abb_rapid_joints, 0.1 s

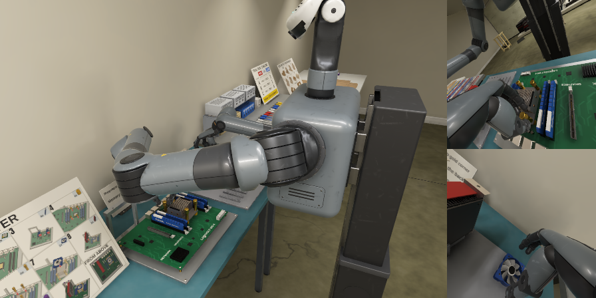R joints 7 43 -3 95 37 -62 11, 585 -441 54, 0 1 -100, 100 -5 0, 76, tips 17 0 123, 28 93 125, 6 93 125, -13 41 67. L joints 70 32 -72 76 114 -81 -89, 520 8 83, 0 2 -100, 77 64 1, 18, tips 17 -30 124, 25 -64 125, 6 -64 125, -13 -40 64. Torso joints 710. Base. Camera -33 741 702, 37 -83 -43, -91 -41 0
T_ROB_R: MoveAbsJ [6.7,42.6,-2.8,94.6,36.9,-61.6,11.3], vmax, fine, tool0;
T_ROB_R: g_MoveTo 75.7;
T_ROB_R: Set_thumb [16.7,0.5,123.4];
T_ROB_R: Set_index [27.8,92.6,124.9];
T_ROB_R: Set_middle [5.6,92.8,124.5];
T_ROB_R: Set_ring [-13.1,40.6,67.0];
T_ROB_L: MoveAbsJ [69.9,32.3,-72.1,76.2,114.1,-80.6,-89.0], vmax, fine, tool0;
T_ROB_L: g_MoveTo 18.1;
T_ROB_L: Set_thumb [16.9,-29.7,123.5];
T_ROB_L: Set_index [25.1,-64.3,125.0];
T_ROB_L: Set_middle [5.6,-64.2,124.8];
T_ROB_L: Set_ring [-13.1,-39.7,64.0];
Set_torso [710.4];
Set_base [0.0,0.0,0.0];

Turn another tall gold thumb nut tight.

T_ROB_R: MoveAbsJ [6.7,42.6,-2.8,94.5,36.8,-61.4,11.3], vmax, fine, tool0;
T_ROB_R: g_MoveTo 75.8;
T_ROB_R: Set_thumb [16.3,0.5,124.0];
T_ROB_R: Set_index [27.7,92.8,124.9];
T_ROB_R: Set_middle [5.6,93.0,124.5];
T_ROB_L: MoveAbsJ [66.2,43.4,-73.3,91.9,108.9,-60.0,-61.6], vmax, fine, tool0;
T_ROB_L: g_MoveTo 18.0;
T_ROB_L: Set_thumb [16.9,-30.0,123.5];
T_ROB_L: Set_index [25.5,-64.4,125.0];
T_ROB_L: Set_middle [5.6,-64.4,124.8];
T_ROB_L: Set_ring [-13.3,-40.6,65.7];
Set_torso [711.2];
